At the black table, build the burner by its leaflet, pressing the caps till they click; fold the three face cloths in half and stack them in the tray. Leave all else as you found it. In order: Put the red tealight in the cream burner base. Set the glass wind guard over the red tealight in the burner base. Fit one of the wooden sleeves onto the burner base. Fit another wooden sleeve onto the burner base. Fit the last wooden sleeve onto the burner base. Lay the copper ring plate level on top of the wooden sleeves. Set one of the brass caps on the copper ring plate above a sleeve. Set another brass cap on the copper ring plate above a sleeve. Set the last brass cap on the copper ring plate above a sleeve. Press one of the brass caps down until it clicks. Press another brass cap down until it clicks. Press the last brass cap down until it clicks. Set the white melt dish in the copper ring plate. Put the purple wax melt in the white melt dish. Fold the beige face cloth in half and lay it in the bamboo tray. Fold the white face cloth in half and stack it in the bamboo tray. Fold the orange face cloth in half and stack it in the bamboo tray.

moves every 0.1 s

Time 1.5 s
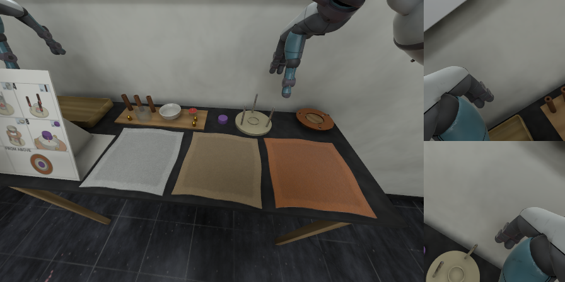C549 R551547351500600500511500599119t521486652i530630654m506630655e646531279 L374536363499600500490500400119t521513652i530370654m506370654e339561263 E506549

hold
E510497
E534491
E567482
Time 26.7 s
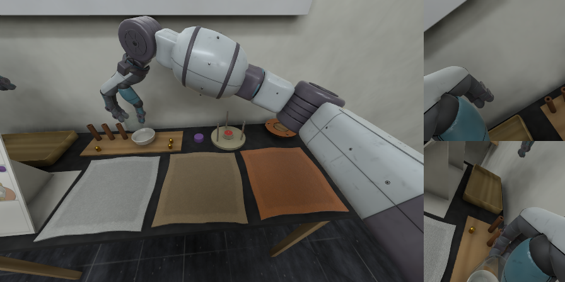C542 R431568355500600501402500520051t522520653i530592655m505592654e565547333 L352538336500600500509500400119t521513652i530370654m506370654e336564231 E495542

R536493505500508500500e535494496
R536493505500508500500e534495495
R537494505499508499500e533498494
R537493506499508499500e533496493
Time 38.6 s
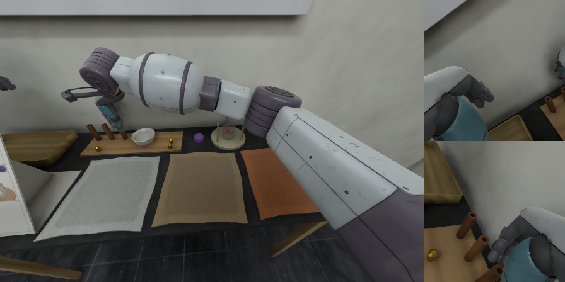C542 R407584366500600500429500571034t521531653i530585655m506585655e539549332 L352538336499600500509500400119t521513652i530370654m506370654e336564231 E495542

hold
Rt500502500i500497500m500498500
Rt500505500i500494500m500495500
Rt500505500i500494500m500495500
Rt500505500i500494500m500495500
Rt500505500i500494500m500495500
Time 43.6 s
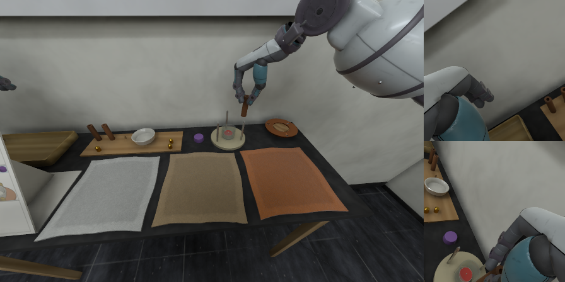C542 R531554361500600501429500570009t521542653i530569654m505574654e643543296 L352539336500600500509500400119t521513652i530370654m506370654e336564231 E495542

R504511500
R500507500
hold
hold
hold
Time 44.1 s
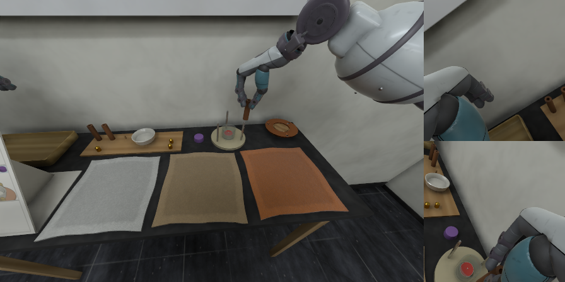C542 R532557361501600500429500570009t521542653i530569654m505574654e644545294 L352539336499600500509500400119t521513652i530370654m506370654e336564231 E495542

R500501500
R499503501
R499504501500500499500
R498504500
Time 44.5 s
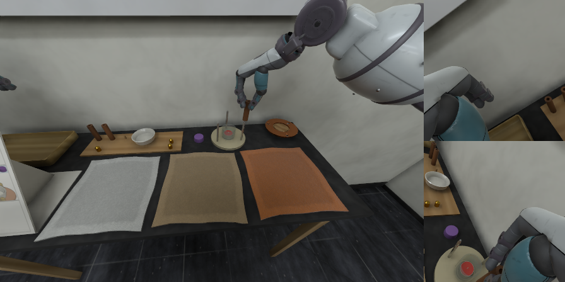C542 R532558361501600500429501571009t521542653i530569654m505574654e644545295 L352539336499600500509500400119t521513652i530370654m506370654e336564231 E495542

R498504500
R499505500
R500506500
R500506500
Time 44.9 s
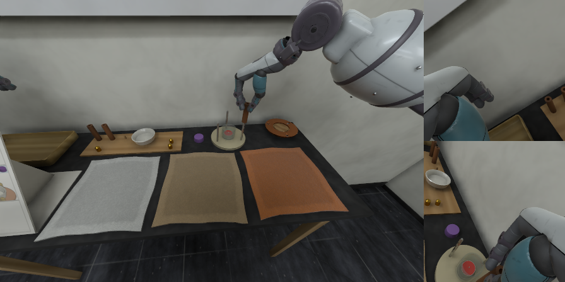C542 R531560361501600500429501570009t521542653i530569654m505574654e644546295 L352539336499600500509500400119t521513652i530370654m506370654e336564231 E495542

R500506500
R500505500
R501505500
R501506500
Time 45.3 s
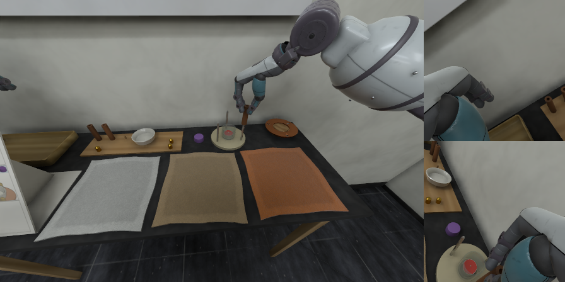C542 R531563361501600500429501570009t521542653i530569654m505574654e644547294 L352539336500600500509500400119t521513652i530370654m506370654e336564231 E495542

R500506500
R500506500
R500506500
R500505500t499508497i500497499m501495498
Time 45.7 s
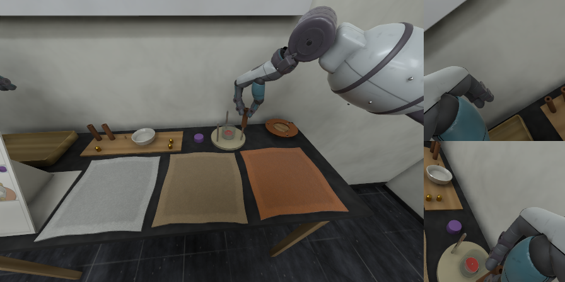C542 R531565361502600500429501571009t521542653i530569654m506574654e644548293 L352539336500600500509500400119t521513652i530370654m506370654e336564231 E495542

R499505500
R499505500
R500506500
R500506500
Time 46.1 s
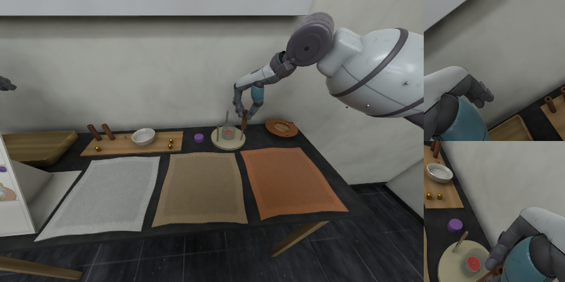C542 R531568361501600500429501571009t521542652i530569654m506574654e645549293 L352539336500600500509500400119t521513652i530370654m506370654e336564231 E495542

R500506500t500505499i500498500m500496498
R500506500
R500506500
R500505500
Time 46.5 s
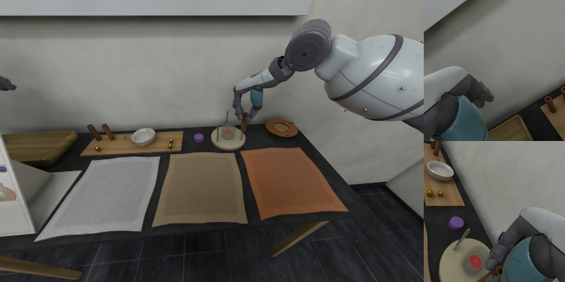C542 R531570361502600500429501571009t521541653i530569655m506574654e645550293 L352539336500600500509500400119t521513652i530370654m506370654e336564231 E495542

R500505500
R500506500e501498499
R500506500
R500505500
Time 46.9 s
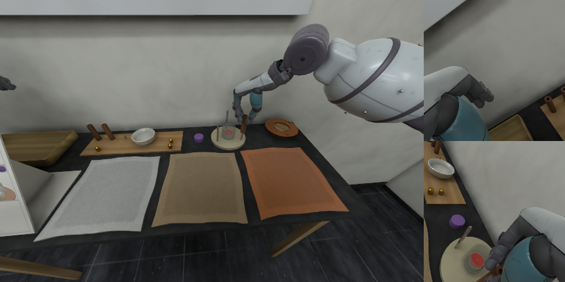C542 R531572361501600500429501570009t521541653i530569655m506574654e646550292 L352538336500600500509500400119t521513652i530370654m506370654e336564231 E495542

R500506500
R500506500
R500506501
R500506501
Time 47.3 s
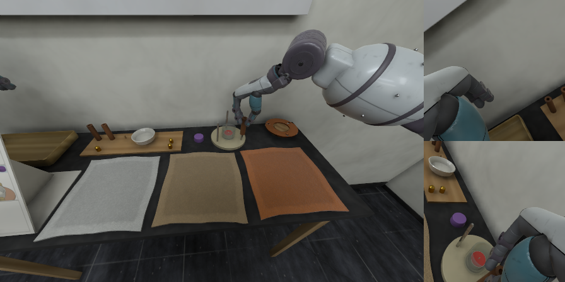C542 R531575361501600500429501570009t521541653i530569655m506574654e646551291 L352538336499600500509500400119t521513652i530370654m506370654e336564231 E495542

R500506500
R500506500t500508498
R500506501
R500506501
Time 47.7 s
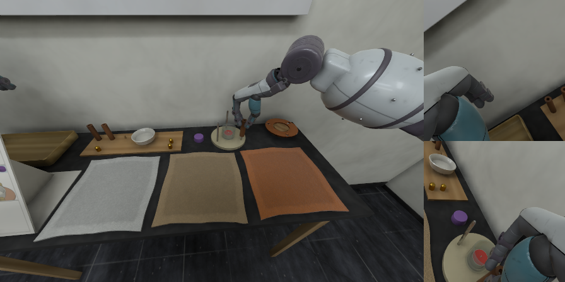C542 R531577361501600500429501570009t521541653i530569655m506574654e646552291 L352538336499600500509500400119t521513652i530370654m506370654e336564231 E495542

R500506500
R500506500t500509498i499497499
R500506501m500496499
R500506501
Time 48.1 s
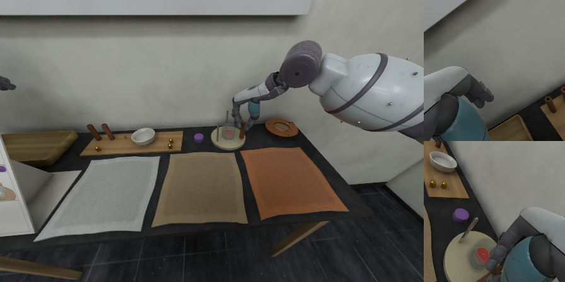C542 R531580361501600500429501570009t521542653i530569655m506573654e646553291 L352538336499600500509500400119t521513652i530370654m506370654e336564231 E495542

R500506501
R500506501
R500507501
R500507501
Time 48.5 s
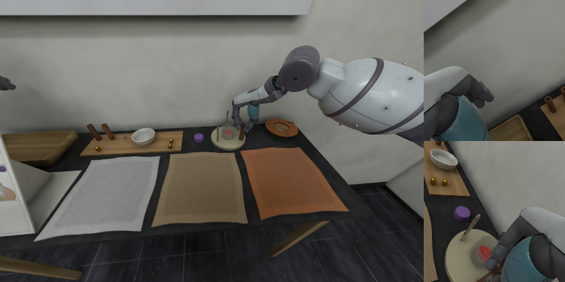C542 R531582361502600500429501570009t521541653i530569655m506573654e646554290 L352538336499600500509500400119t521513652i530370654m506370654e336564232 E495542

R500506501
R500506500
R500500500
R500499501
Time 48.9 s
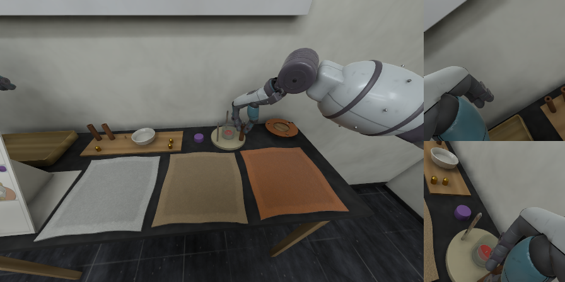C542 R531583361502600500429501570009t522542653i530568654m505574654e646555290 L352538336499600500509500400119t521513652i530370654m506370654e336564231 E495542

hold
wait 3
Rt499506498i500499499m500497499
Rt500501500i500499500m500499500
Rt500499500i500501500m500501500
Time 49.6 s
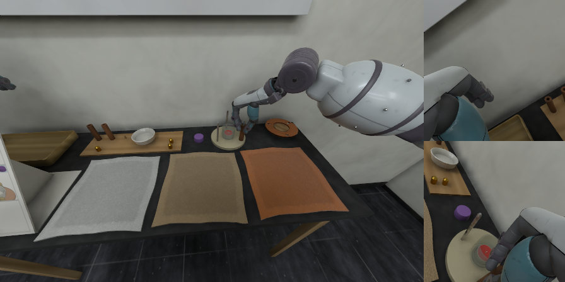C542 R531583361502600500429501570009t522542653i530569654m505573654e646555290 L352538336499600500509500400119t521513652i530370654m506370654e336564232 E495542

hold
Rt500499500i500501500m500501500
Ri500502500m500502500
Rt500497500i500504500m500504500
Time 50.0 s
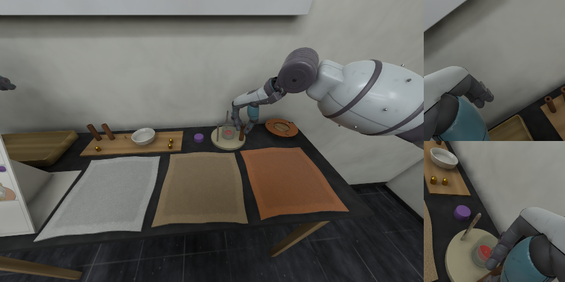C542 R531583361502600500429501570013t523539654i530570655m505575654e646555290 L352538336499600500509500400119t521513652i530370654m506370654e336564231 E495542

Rt499493499i500512500m500507500
Rt499490499i500514500m500510500
Rt499493500m500507500
Rt500497500
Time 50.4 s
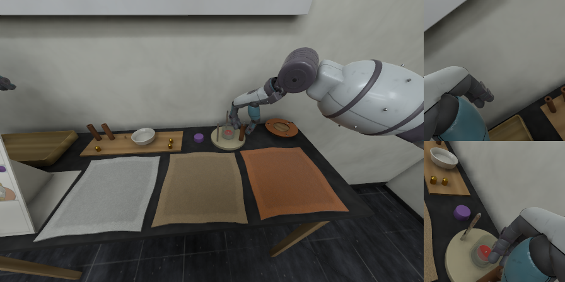C542 R531583361502600500429501570033t521531653i530584654m505585654e646555290 L352538336499600500509500400119t521513652i530370654m506370654e336564231 E495542

hold
hold
hold
R500491500
R500481500
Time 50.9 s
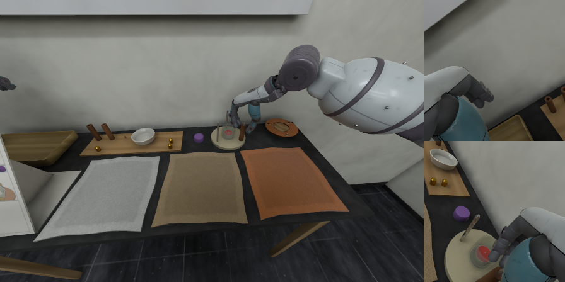C542 R531580361501600500429501570035t521530653i530585654m505585654e646554290 L352538335499600500509500400119t521513652i530370654m506370654e336564231 E495542

R499469499
R499462499
R493463500
R486472500e487486516
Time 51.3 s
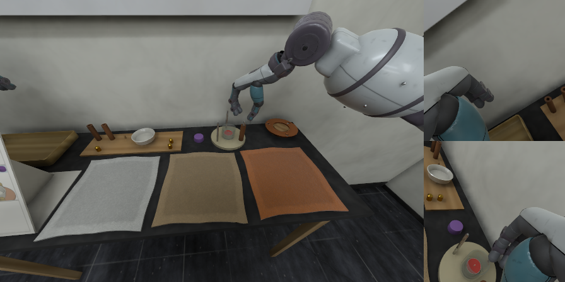C542 R529566361501600500429501570035t521530653i530585654m505585654e644550294 L352538336499600500509500400119t521513652i530370654m506370654e336564232 E495542

R475483501
R466492501
R460499501
R458500501
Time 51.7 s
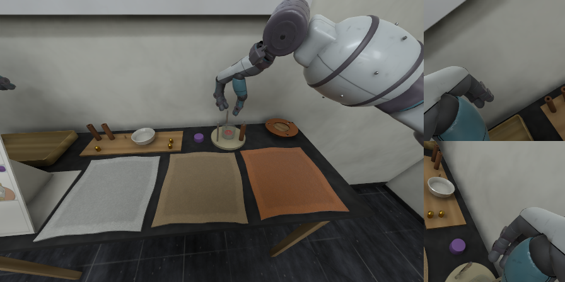C542 R516562361501600500429501571035t521530653i530585654m505585654e634547304 L352538335499600500509500400119t521513652i530370654m506370654e336563231 E495542

R457501501e467498526
R458501500e467497524
R458500500500500501500e468498522
R458501501e467499521
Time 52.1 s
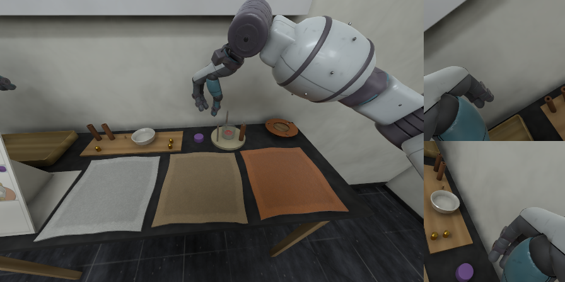C542 R495563362501600500429501571035t521530653i530585654m505585654e619547315 L352538336499600500509500400119t521513652i530370654m506370654e336564231 E495542

R458500501e466498520
R458501501e465498519
R457501501
R457500500
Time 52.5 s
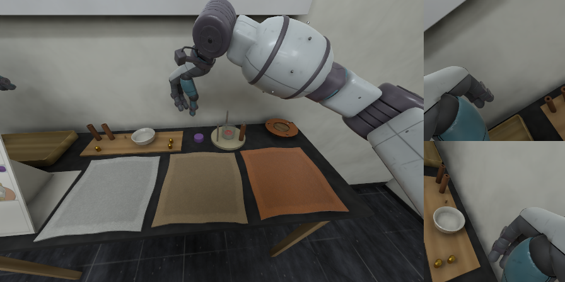C542 R477563362501600499429501571035t521530653i530585654m505585654e604546323 L352538335499600500509500400119t521513652i530370654m506370654e336563231 E495542

R458500500
R458501501
R458501501e463496512
R458501500500500501500e464494510
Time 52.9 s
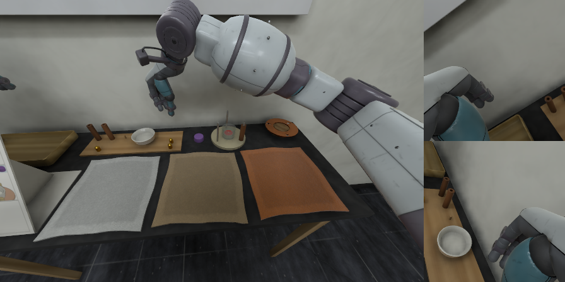C542 R458563363501600499429501571035t522530653i530585654m505585654e587544329 L352538335499600500509500400119t521513652i530370654m506370654e336563231 E495542

R458500500
R458500501
R458501501
R458501501
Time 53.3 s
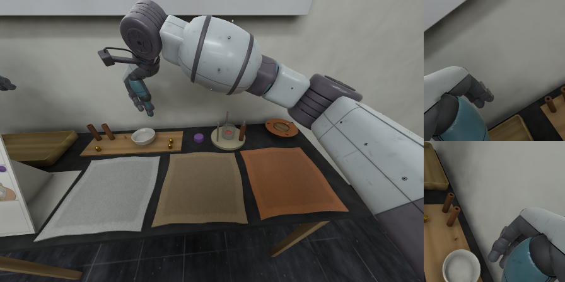C542 R440564363501600499429501571035t521530653i530585654m505585654e569543333 L352538336499600500509500400119t521513652i530370654m506370654e336564231 E495542

R458502501e463496503
R458503501e462494502
R458502501e461494501
R458502501
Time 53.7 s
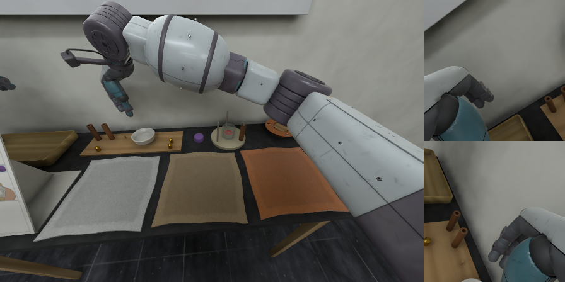C542 R422564364501600499429502571035t522530653i530585654m505585654e552541334 L352538335499600500509500400119t521513652i530370654m506370654e336563231 E495542

R457502502
R458503502
R458503501e462489495
R459504501e466478494
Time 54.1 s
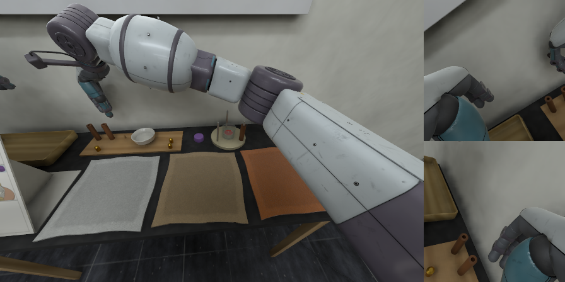C542 R403565364501600499429502571035t522530653i530585654m505585654e534538332 L352538335499600500509500400119t521513652i530370654m506370654e336563231 E495542

R465508501e474472494
R473515501e483476494
R485522501e491487497
R495525501e499500500
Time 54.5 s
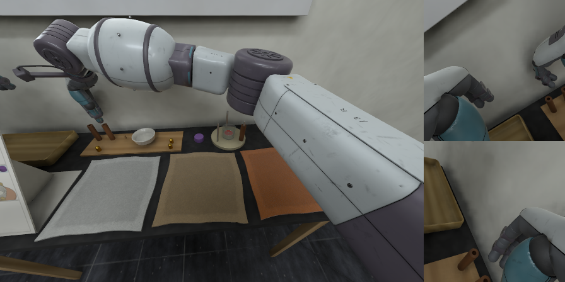C542 R393572365501600500429501571035t522530653i530585654m505585654e525529330 L352538336499600500509500400119t521513652i530370654m506370654e336564232 E495542

R500523501e505507501
R501515501
R501507500
hold
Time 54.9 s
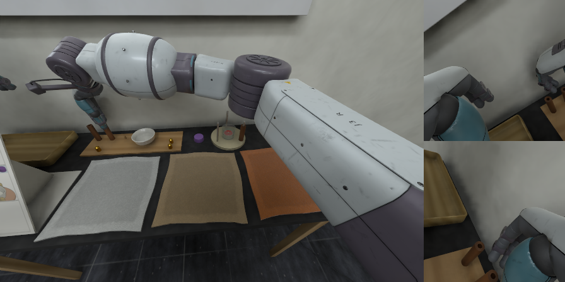C542 R393579365501600500429501571035t522530653i530585654m505585654e525532330 L352539336499600500509500400119t521513652i530370654m506370654e336564231 E495542

hold
R500500500
R500501500
R500504500
R500507500
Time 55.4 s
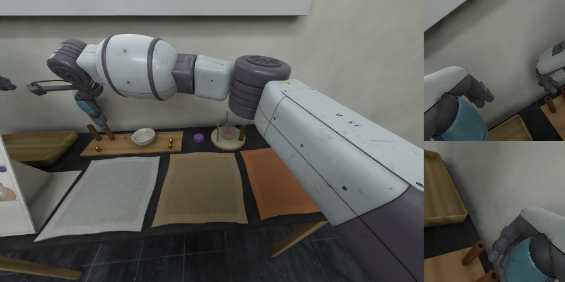C542 R393580365500600500429501571035t522530653i530585654m505585654e525532330 L352539336499600500509500400119t521513652i530370654m506370654e336564231 E495542

R500509500
R500509499500500501500
R500509499
R501508500
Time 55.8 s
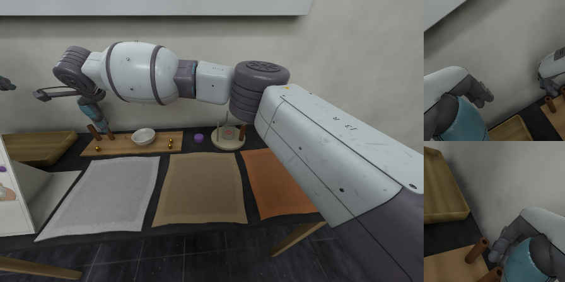C542 R393584365500600500429500571035t522530653i530585654m505585654e526535330 L352539336499600500509500400119t521513652i530370654m506370654e336564231 E495542

R501505500
R500502500
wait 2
Rt500501500i500499500m500499500
Rt500504500i500496500m500495500
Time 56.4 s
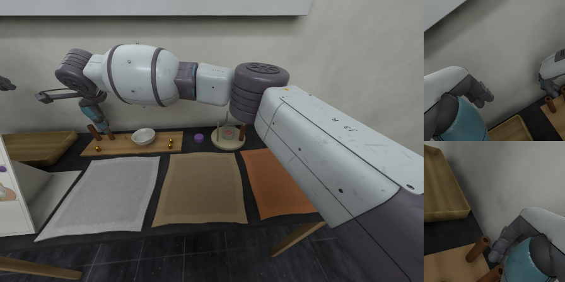C542 R393585365500600500429500571034t522530653i530585654m505585654e526535330 L352539336499600500509500400119t521513652i530370654m506370654e336564231 E495542

hold
Rt500503500i500495500m500495500
Rt500503500i500495500m500495500
Ri500495500m500495500
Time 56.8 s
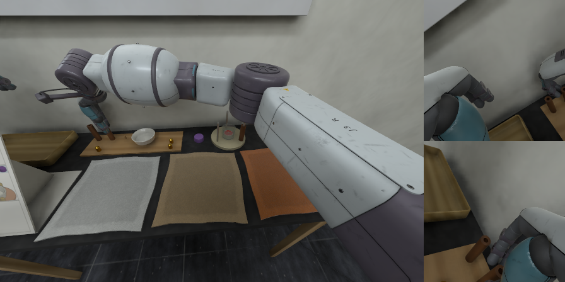C542 R393585365500600500429500571023t522535653i530578655m505578654e526535330 L352539336499600500509500400119t521513652i530370654m506370654e336564231 E495542

Rt500503500i500495500m500495500
Rt500503500i500495500m500495500
Rt500503500i500495500m500495500
Rt499504500i500495500m500495500
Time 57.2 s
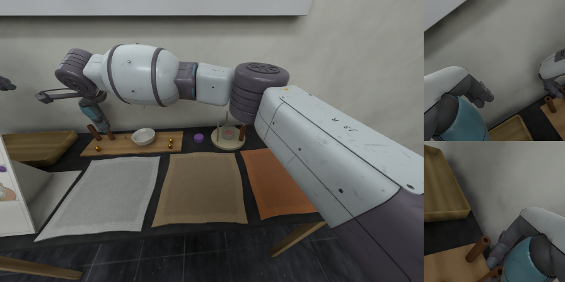C542 R393585365500600500429500571014t522538653i530572655m505572655e526535330 L352539336499600500509500400119t521513652i530370654m506370654e336564231 E495542

Ri500495500m500498500
Rt499499500i500495500m501500500
Rt500502499i500499499m501498499
Rt500506499i500498499m500496499
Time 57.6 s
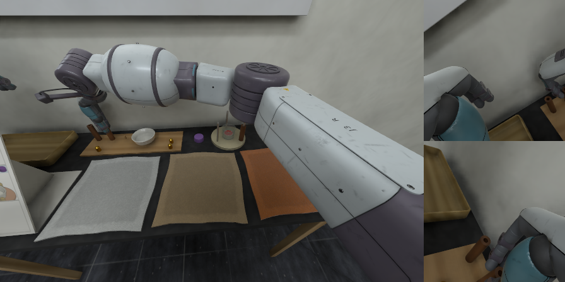C542 R393585365500600500429500571012t521538653i530569655m506572655e526535330 L352539336499600500509500400119t521513652i530370654m506370654e336564231 E495542

Rt501508499i500498499
hold
Ri500497499m501496498
hold
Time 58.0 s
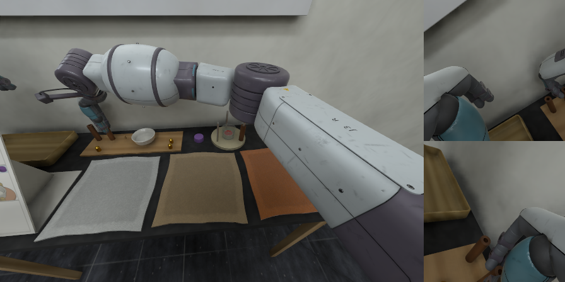C542 R393585365500600500429500571010t522540653i530569655m505571655e526535330 L352539336499600500509500400119t521513652i530370654m506370654e336564231 E495542

hold
R500491500t499506498
R500480500e499488500
R501468499t499507498e500479499
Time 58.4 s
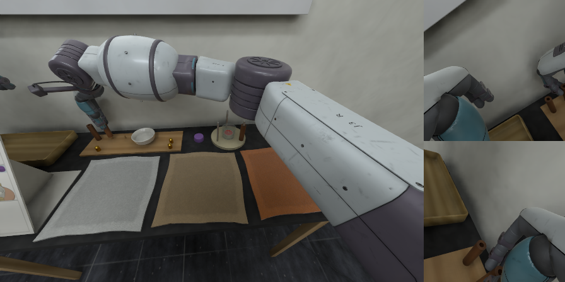C542 R393578364500600500429500571010t522540653i530569654m506571655e526532330 L352538335500600500509500400119t521513652i530370654m506370654e336563231 E495542

R503462499e502475498
R509463499i500497499m500495498e508471499
R517472498
R528481499
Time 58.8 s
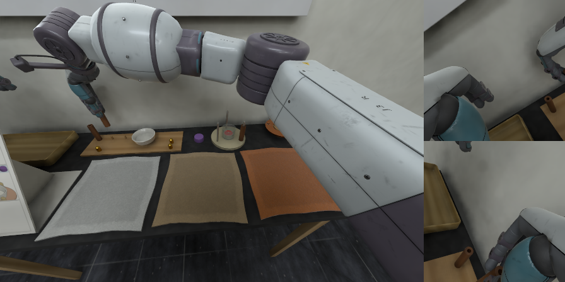C542 R398565364499600500429499571009t522540653i530568654m506571655e530523330 L352539336500600500509500400119t521513652i530370654m506370654e336564231 E495542

R537487499t500508498
R542492498i499496499e541494505
R543492497
R543492497500500499500
